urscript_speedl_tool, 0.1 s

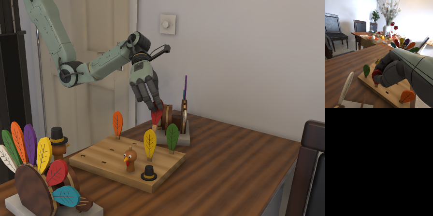R -5 316 976, 38 89 -24, -23 -16 -96, 1, tips 19 45 148, 31 64 150, 8 65 149, -14 52 68. Camera 477, 1 32 95, 100 -4 0

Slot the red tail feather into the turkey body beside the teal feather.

speedl(in_tool([0.045, -0.112, -0.060, 0.05, -0.07, -0.69]), a=5)
rq_move(255)
set_thumb([0.000, 0.000, 0.000])
set_index([0.000, 0.000, 0.000])
set_middle([0.000, 0.000, 0.000])
set_ring([0.000, 0.000, 0.000])
